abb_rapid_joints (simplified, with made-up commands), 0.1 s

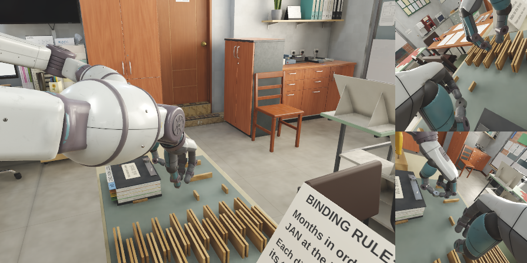R joints 89 20 -102 82 84 -34 3, 712 145 937, -3 6 -100, 48 87 4, 14, tips 21 41 153, 33 75 154, 9 75 154. L joints 60 64 -73 105 43 -41 41, 665 321 892, 6 -2 -100, -97 25 -6, 9, tips 24 -36 133, 26 -76 135, 9 -56 78. Torso joints 559. Base. Camera 751 -589 1351, 2 94 -34, 100 -2 -2
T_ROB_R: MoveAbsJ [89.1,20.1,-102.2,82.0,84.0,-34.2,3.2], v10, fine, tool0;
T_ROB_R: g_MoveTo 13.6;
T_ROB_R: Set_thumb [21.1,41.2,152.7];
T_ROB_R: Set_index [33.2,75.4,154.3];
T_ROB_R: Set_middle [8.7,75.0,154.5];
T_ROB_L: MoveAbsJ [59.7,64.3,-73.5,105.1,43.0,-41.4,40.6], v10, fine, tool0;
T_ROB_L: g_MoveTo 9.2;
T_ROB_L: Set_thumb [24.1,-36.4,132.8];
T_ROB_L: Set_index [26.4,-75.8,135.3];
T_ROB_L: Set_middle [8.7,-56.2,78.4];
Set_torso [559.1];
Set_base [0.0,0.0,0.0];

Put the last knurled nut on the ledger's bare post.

T_ROB_R: MoveAbsJ [89.3,20.1,-102.2,82.1,83.9,-34.2,3.3], v20, fine, tool0;
T_ROB_R: Set_index [33.2,75.6,154.4];
T_ROB_R: Set_middle [8.7,75.3,154.4];
T_ROB_L: MoveAbsJ [56.1,67.8,-72.3,111.8,33.4,-47.3,56.1], v300, fine, tool0;
T_ROB_L: g_MoveTo 0.0;
T_ROB_L: Set_thumb [24.3,-41.5,130.9];
T_ROB_L: Set_index [27.4,-70.4,133.2];
T_ROB_L: Set_middle [8.8,-56.2,78.3];
Set_torso [558.2];
Set_base [-0.1,0.1,0.0];
